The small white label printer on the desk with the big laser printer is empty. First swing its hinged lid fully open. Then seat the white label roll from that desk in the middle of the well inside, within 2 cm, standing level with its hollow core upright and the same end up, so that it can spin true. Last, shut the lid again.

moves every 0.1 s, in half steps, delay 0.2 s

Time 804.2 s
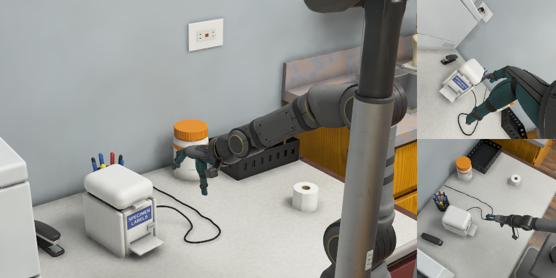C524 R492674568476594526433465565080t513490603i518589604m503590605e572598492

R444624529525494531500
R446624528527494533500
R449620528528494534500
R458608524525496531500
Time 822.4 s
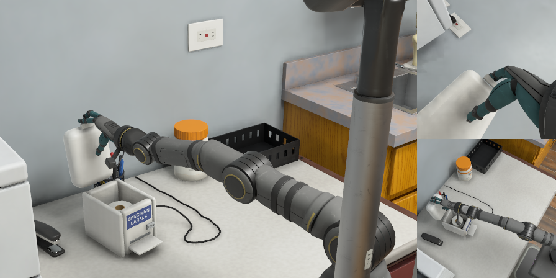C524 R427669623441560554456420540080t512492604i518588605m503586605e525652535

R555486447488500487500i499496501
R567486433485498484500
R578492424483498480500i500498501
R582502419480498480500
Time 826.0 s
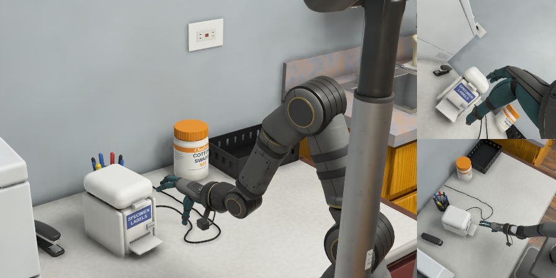C524 R483690570454579541441438552080t512489603i518589604m503589605e551603508

hold
hold
hold
hold
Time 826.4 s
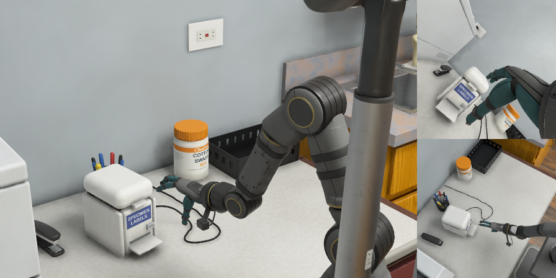C524 R483690570454579541441438552080t512489603i518589604m503589605e551603508

done
